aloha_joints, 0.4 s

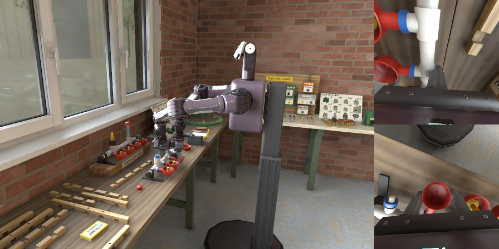R joints 88 -5 -112 76 -69 3 147, 435 76 52, -2 0 -100, -42 91 0, 60. L joints 85 27 -109 79 -55 7 53, 541 79 47, 3 -26 -97, 100 0 3, 0. Torso joints 739. Base. Camera -70 1509 692, 29 -92 -27, -95 -31 2
[1.485, 0.473, -1.902, 1.384, -0.966, 0.119, 0.933, 0.00, 1.529, -0.081, -1.946, 1.331, -1.204, 0.055, 2.565, 0.55, 0.739, 0.000, 0.000, 0.000]

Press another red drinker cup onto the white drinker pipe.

[1.485, 0.469, -1.901, 1.385, -0.982, 0.144, 0.927, 0.00, 1.528, -0.075, -1.946, 1.317, -1.197, 0.047, 2.559, 0.45, 0.740, 0.000, 0.000, 0.000]
